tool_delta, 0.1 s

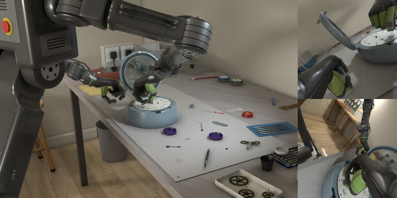R -39 476 1312, -5 100 5, -83 -7 56, 0, tips 17 39 107, 19 51 108, 6 44 68, -10 41 61, -22 40 55. L -151 529 1493, 36 93 -8, -88 31 -37, 3, tips 17 -34 107, 18 -60 107, 6 -43 74, -10 -40 66, -21 -39 59. Base. Camera 554, -1 33 94, 100 4 0

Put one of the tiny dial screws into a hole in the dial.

R499496500499505517500t501503499i501497499m500500500r500500500l500500501 L500500500500500500501t500500500i500500500m500500499r500500500l500500500
